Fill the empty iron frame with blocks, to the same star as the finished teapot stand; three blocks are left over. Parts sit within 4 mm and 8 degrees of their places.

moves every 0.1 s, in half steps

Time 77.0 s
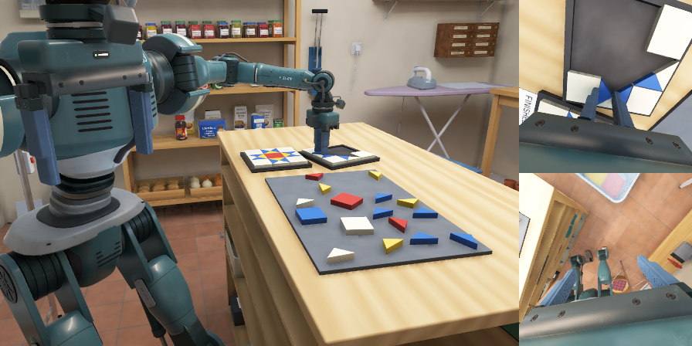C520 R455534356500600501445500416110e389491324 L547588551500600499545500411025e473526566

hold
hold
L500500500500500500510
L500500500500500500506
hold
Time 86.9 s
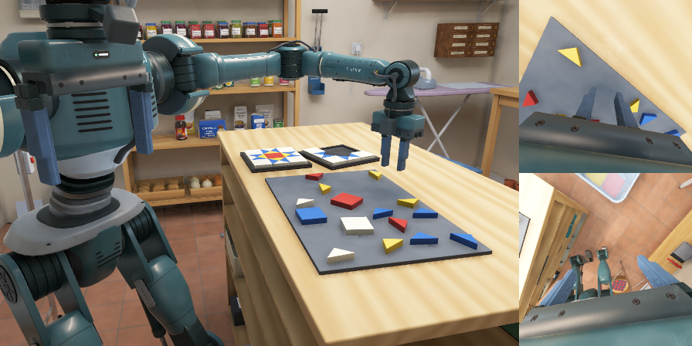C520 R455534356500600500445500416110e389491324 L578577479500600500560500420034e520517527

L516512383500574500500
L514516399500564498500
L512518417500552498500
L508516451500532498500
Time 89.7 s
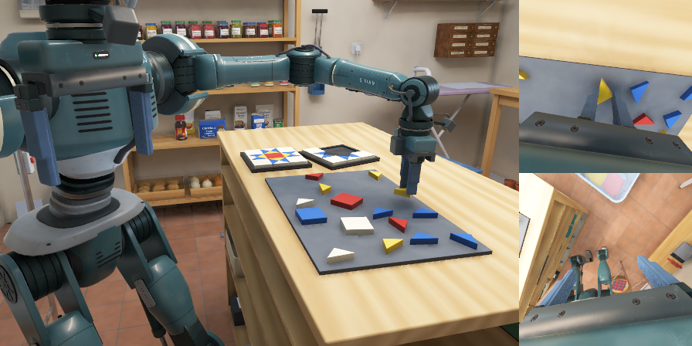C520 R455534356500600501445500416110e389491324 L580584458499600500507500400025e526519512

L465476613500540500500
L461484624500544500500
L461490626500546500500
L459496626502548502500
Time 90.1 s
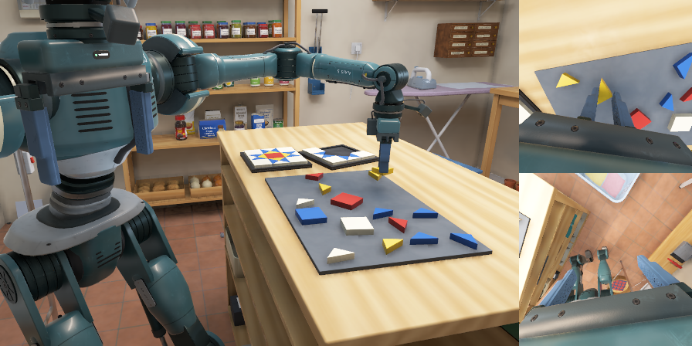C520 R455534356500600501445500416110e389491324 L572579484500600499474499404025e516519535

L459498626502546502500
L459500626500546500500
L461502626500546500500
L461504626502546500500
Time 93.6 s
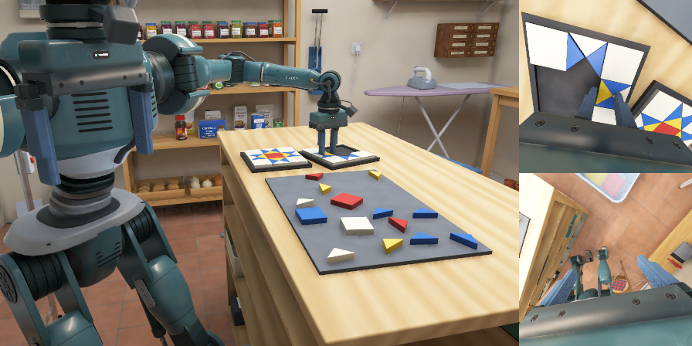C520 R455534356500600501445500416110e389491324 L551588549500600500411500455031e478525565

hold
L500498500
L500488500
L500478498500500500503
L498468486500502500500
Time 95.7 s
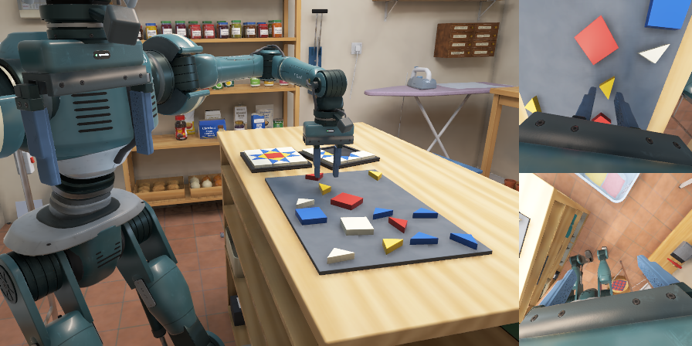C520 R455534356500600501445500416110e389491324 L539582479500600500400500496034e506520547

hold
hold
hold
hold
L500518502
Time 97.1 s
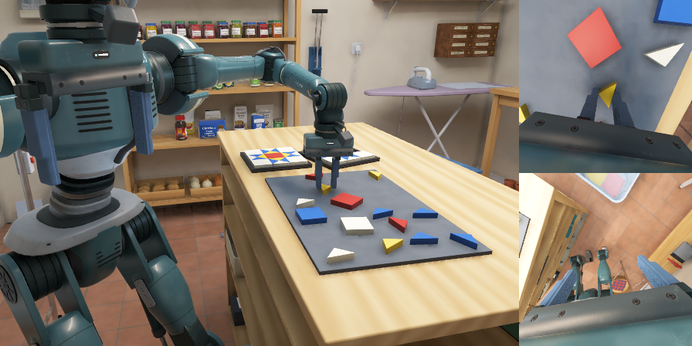C520 R455534356500600501445500416110e389491324 L539589479499600501400499496025e507521546

hold
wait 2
L500490500500500500504
L502476504500502500500
L509464523500512500500
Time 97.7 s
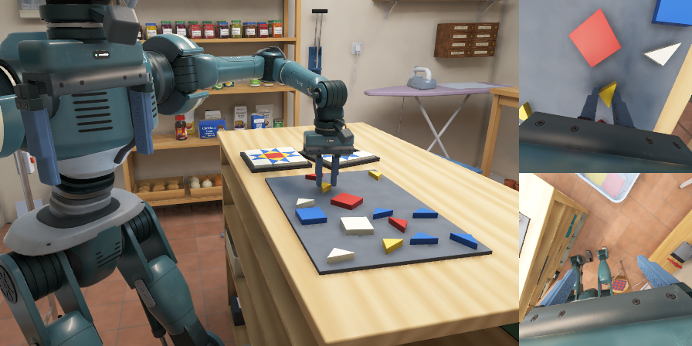C520 R455534356500600501445500416110e389491324 L539587479499600501400499497025e506521546

L519460547500524500500
L533466580500540500500
L542476606500552500500
L548486622500558500500
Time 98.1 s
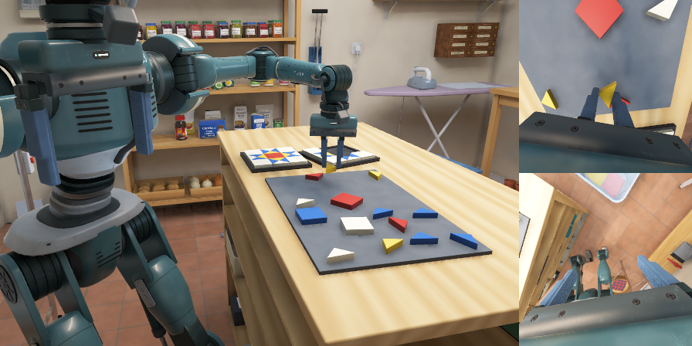C520 R455534356500600501445500416110e389491324 L544580492499600500402499518025e498521554

L550492623500560500500
L550500625502562498500
L550504623502562498500
L548510622502562498500
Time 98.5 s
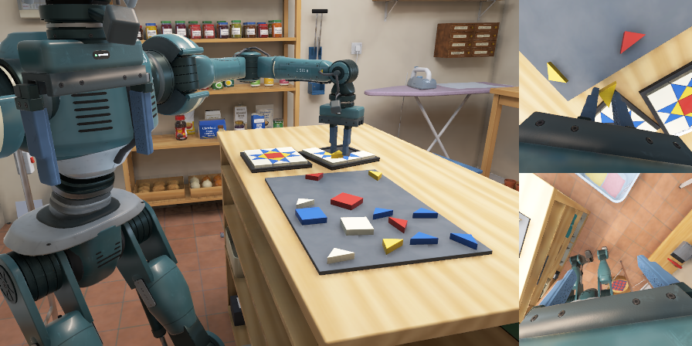C520 R455534356500600501445500416110e389491324 L555579521500600500422500562025e490522559

L548512618500560500500
L542516604500552500500
L533518580502542498500
L521516547502526498500
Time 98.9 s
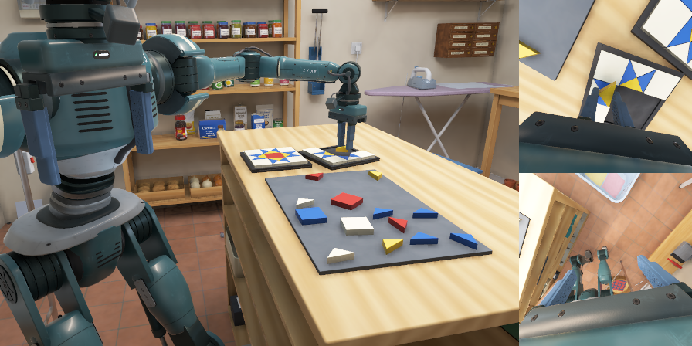C520 R455534357500600501445500416110e389491324 L564582542500600499450500586025e490522559

L510514521502512500500
hold
hold
L500500498500500498500
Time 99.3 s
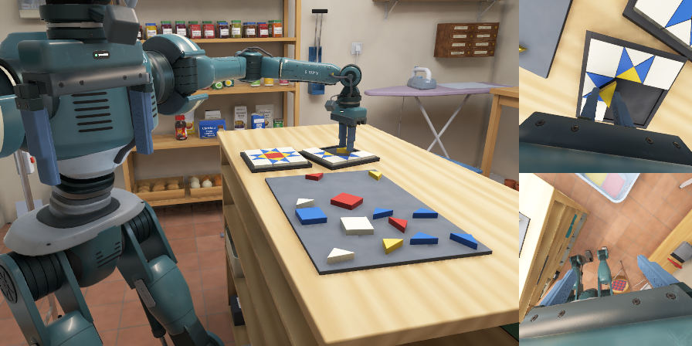C520 R455534356500600501445500416110e389491324 L565584545499600500454500589025e491522558

hold
hold
L500506500
L500512500
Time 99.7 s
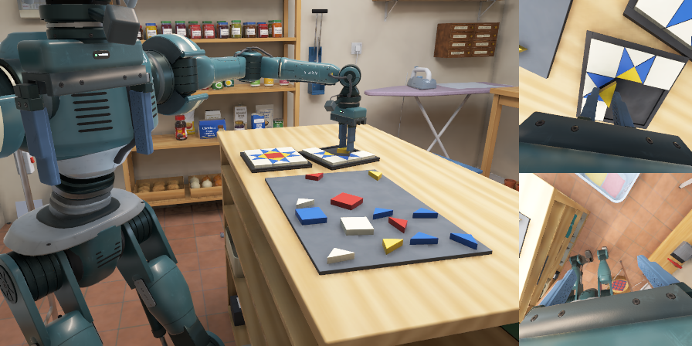C520 R455534356500600501445500416110e389491324 L565584545500600500454500589025e491522559

L500520500
L500524500
L500518498
L503506494
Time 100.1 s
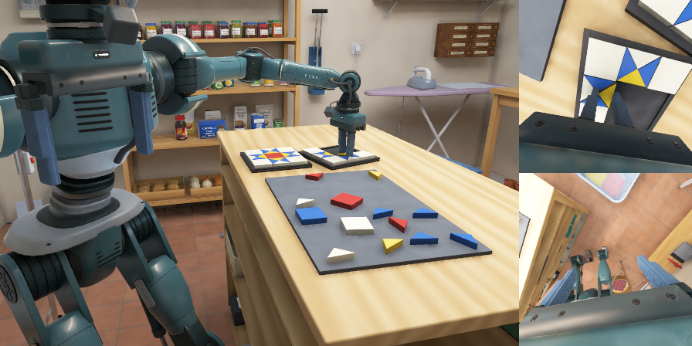C520 R455534356500600501445500416110e389491324 L565588545500600500454500589025e491522558

hold
hold
L500500500
hold
L500500500500500500510
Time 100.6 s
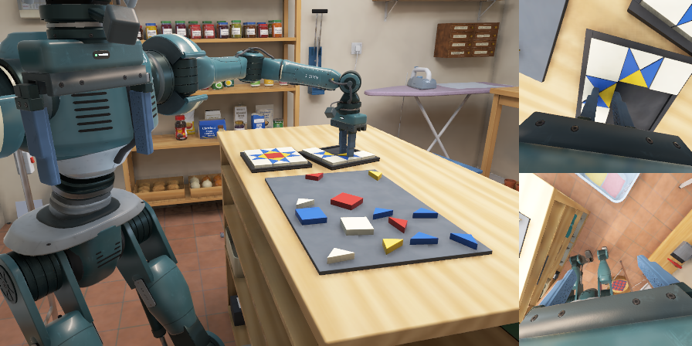C520 R455534356500600501445500416110e389491324 L565588544500600500454500589025e492522558

L500500500500500500506
hold
hold
L500498500
L500490500
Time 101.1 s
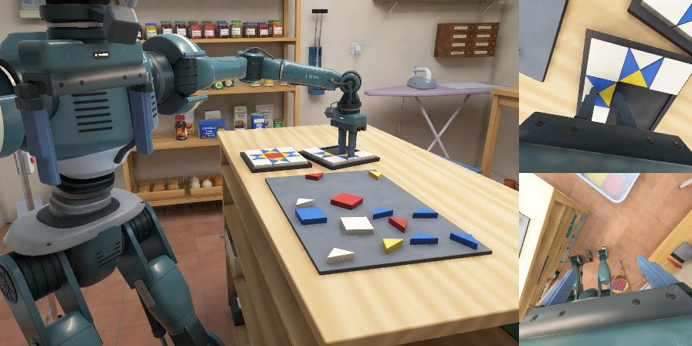C520 R455534356500600501445500416110e389491324 L565588544500600500454500589031e492522558

L498478498500500500503
L492468483
L480464461
L464466427500498500500
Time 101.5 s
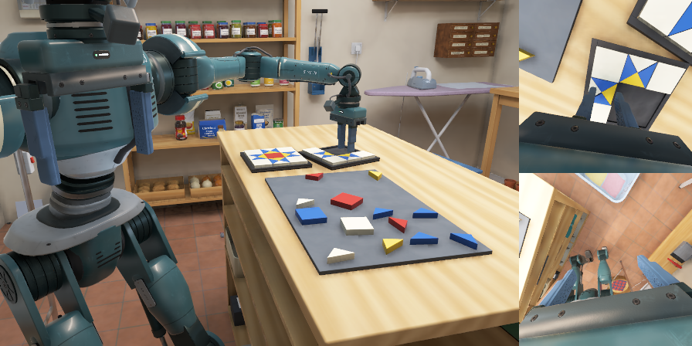C520 R455534357500600501445500416110e389491324 L564583542500600500454500589034e490522559

L451472402500496502500
L443480387500496502500
L441486382
L439492382498496500500
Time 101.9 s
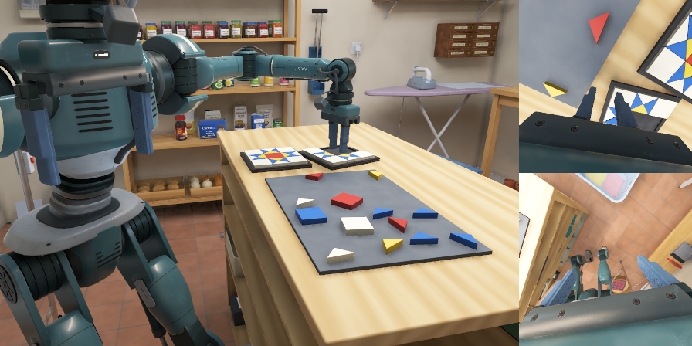C520 R455534356500600501445500416110e389491324 L554578521500600501453499588034e489521560

L439496382
L441498382498496502500
L442500380
L441502382500496502500
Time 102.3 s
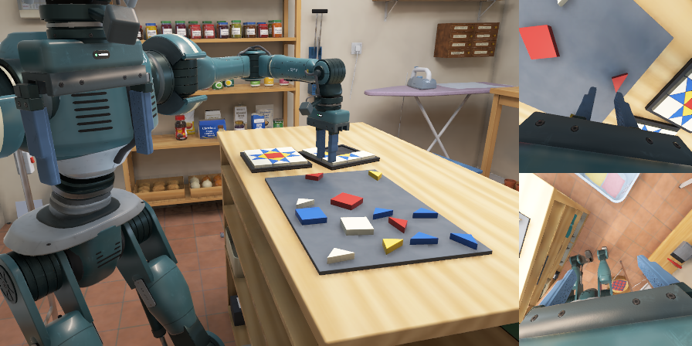C520 R455534356500600501445500416110e389491324 L541577497500600500450500587034e496521555

L441504382
Re500500500 L441508382498496500500e568496440
L441514386e567492429
L451516404498498500500
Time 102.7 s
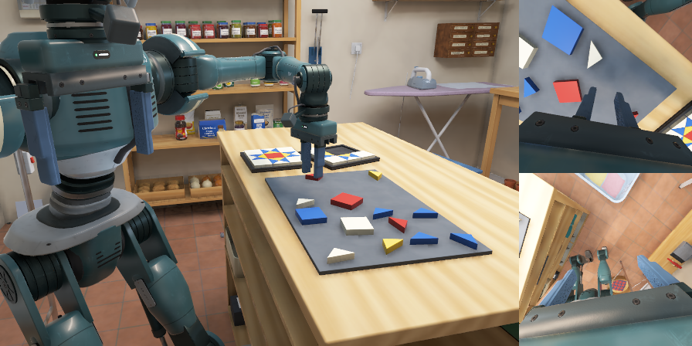C520 R455534356500600500445500416110e389491324 L528578469501600500448500585034e510521543

L461520425500498502500
L477518455
L490514479
hold
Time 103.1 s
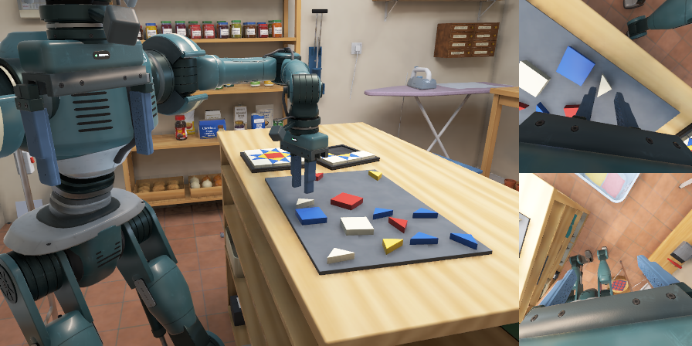C520 R455534356500600501445500416110e389491324 L522582459500600501447500585034e517522533

hold
L500500500
hold
hold
L500518502
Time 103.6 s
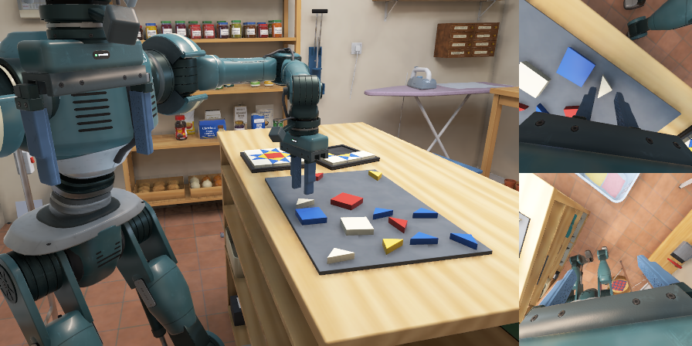C520 R455534356500600501445500416110e389491324 L522582458500600500447500585034e517522533

L500534502
L500538502
L500528500
L500516500
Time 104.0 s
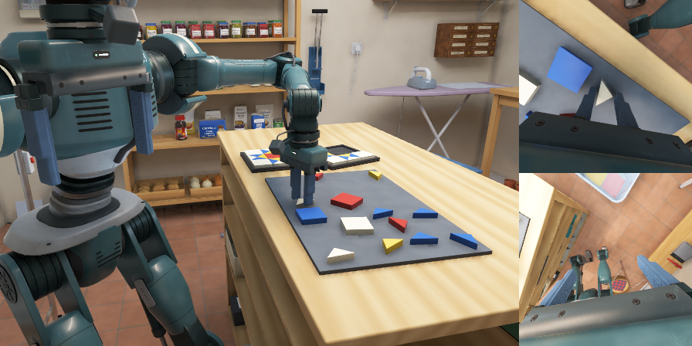C520 R455534356500600501445500416110e389491324 L522589459500600500447500585034e517524533

hold
hold
L500498500500500500484
hold
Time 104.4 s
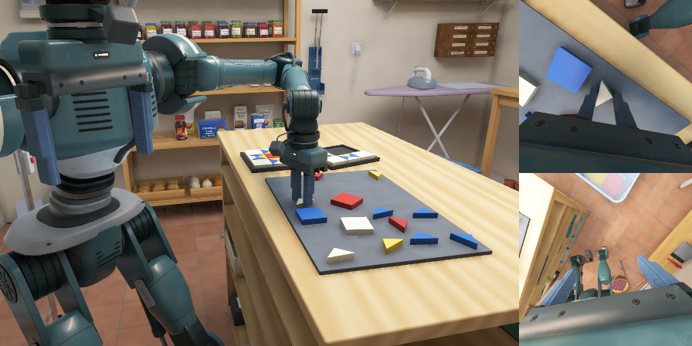C520 R455534356500600501445500416110e389491324 L522590459500600500447500585026e517524533

hold
hold
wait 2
L500488500
L502476504500498500500
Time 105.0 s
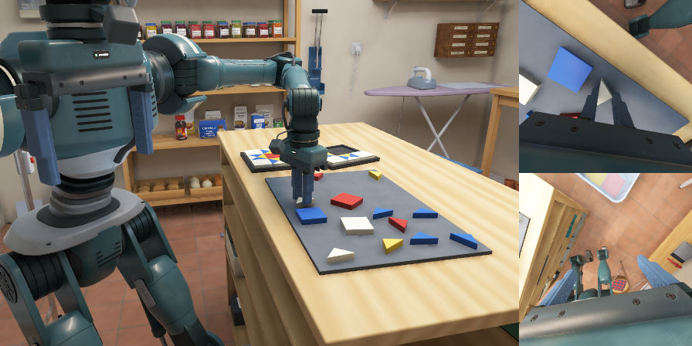C520 R455534356500600501445500416110e389491324 L522588459500600500447500585025e517524533

L512468522500490500500
L523468543500482500500
L538472573500470500500
L549478594500462500500
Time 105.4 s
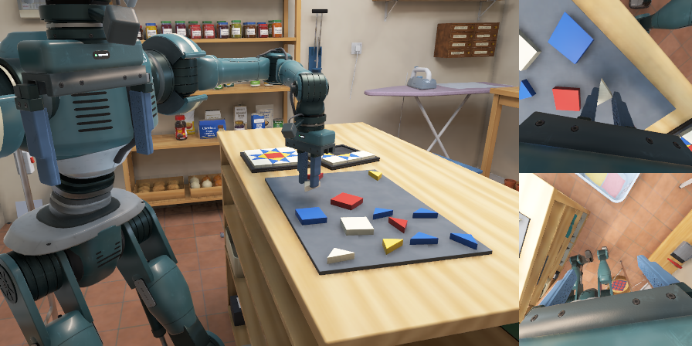C520 R455534356500600501445500416110e389491324 L528582470500600500434500575025e511522541

L554484605500458500500
L554490605502456500500
L556494607502454500500
L556496605500456500500
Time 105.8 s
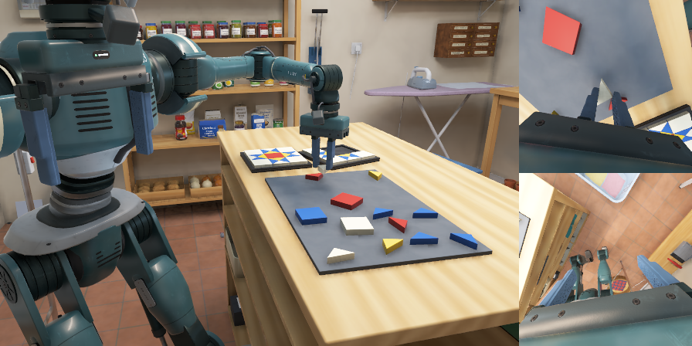C520 R455534356500600501445500416110e389491324 L538580489499600500416500554025e498521554

L556496607500456500500
L556498607502456498500
L556500607502456498500e474504517
L556502605502456498500e480506512
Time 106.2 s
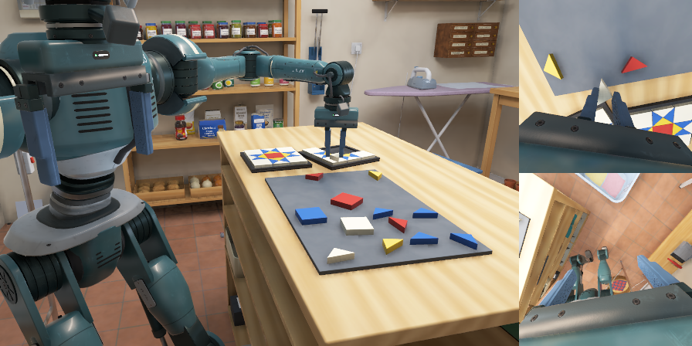C520 R455534356500600501445500416110e389491324 L549579512500600500403500524025e490521559

L556502605500456500500e491504505
L556504607500456500500e498500500
L554506607500456500500
L556508605502456498500
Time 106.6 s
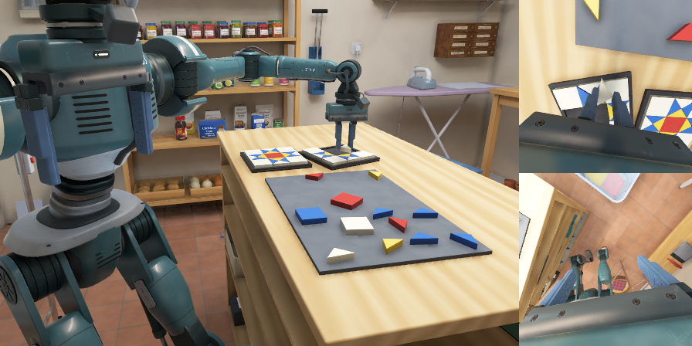C520 R455534356500600501445500416110e389492324 L562580537499600499401499488025e490522559

L556510605502456498500
L555512601502458498500
L548514588502464498500
L538514569502472498500e540500470
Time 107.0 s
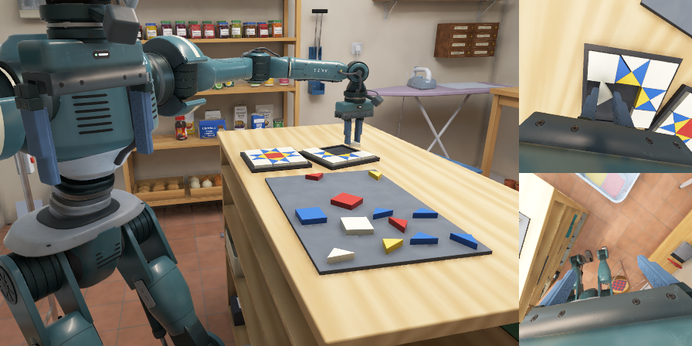C520 R455534357500600501445500416110e389492324 L572582555500600499407499463025e497522555

L523512541502482500500e529498479
L514510518e515498490
L505508505500498498500e506502497
L502502500e500500502
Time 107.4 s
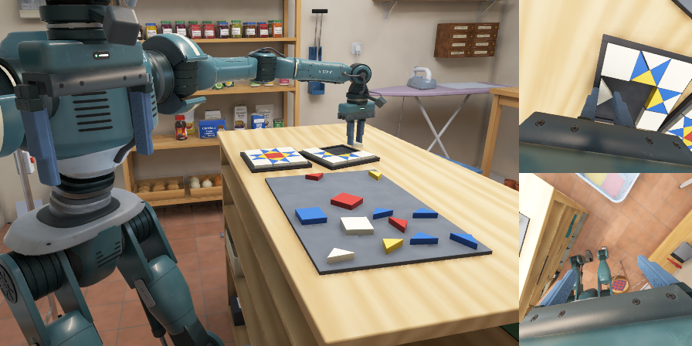C520 R455534356500600501445500416110e389491324 L575584561500600500411500455025e501522552

L500500500500500500500
hold
hold
L500506498
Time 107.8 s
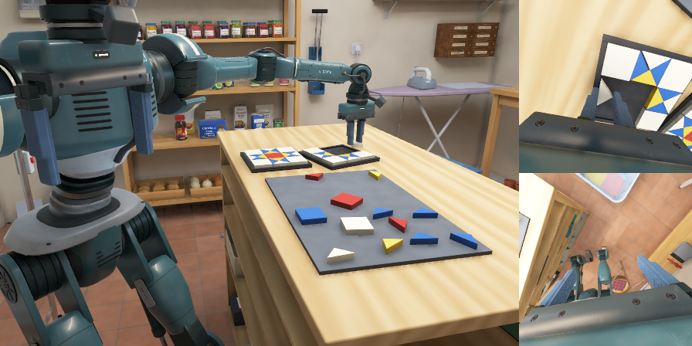C520 R455534356500600501445500416110e389491324 L575584561500600500411500455025e501522552

L500512498
L500520498
L500526500
L500520500
